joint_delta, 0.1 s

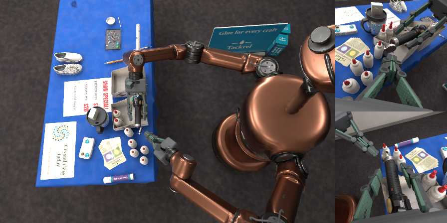R joints 94 43 -36 51 -67 85 -64, 807 -26 176, 3 81 -58, 100 0 5, 52. L joints -31 147 47 97 -26 17 -32, 759 69 170, 57 -58 -59, -71 -70 0, 0. Torso joints 123. Camera 686 256 1161, -2 -29 -96, -100 4 1

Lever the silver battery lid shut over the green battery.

R496497499500499496498464 L470503536483441508553501 T501
